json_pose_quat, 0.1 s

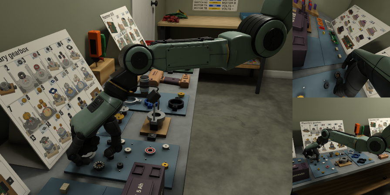R 760 110 24, 0 0 -100, 94 34 0, 20, tips 22 28 128, 23 83 130, 8 52 90, -13 48 80. Camera 753 659 437, -19 -89 -42, -98 21 0
{"arm": {"position": [0.760, 0.110, 0.024], "rotation": [0.000, -0.573, -0.820, -0.001], "gripper": 0.020, "thumb": [0.022, 0.028, 0.128], "index": [0.023, 0.083, 0.130], "middle": [0.008, 0.052, 0.090], "ring": [-0.013, 0.048, 0.080]}}

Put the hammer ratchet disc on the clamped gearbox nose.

{"arm": {"position": [0.759, 0.111, 0.011], "gripper": 0.021, "index": [0.023, 0.084, 0.130]}}
